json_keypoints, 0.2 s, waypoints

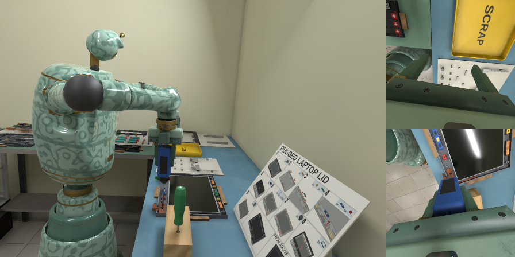R 439 -252 176, 1 -1 -100, 100 1 1, 42. L 362 357 145, 0 0 -100, 100 0 0, 97. Base. Camera 565 -1100 488, -4 98 -21, 100 6 7
{"right": {"points": [438.2, -251.4, 296.2, 408.3, -252.6, 176.0, 470.1, -252.2, 176.5]}, "left": {"points": [361.9, 356.9, 264.6, 420.1, 357.3, 144.4, 302.9, 357.2, 144.8]}, "base": [0.0, 0.0, 0.000]}

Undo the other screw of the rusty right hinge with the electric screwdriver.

{"right": {"points": [439.8, -252.9, 287.7, 413.7, -253.6, 167.8, 465.7, -253.1, 167.7]}, "left": {"points": [363.3, 356.9, 264.1, 421.8, 356.6, 144.1, 304.6, 356.0, 144.2]}, "base": [-0.1, -0.2, 0.000]}
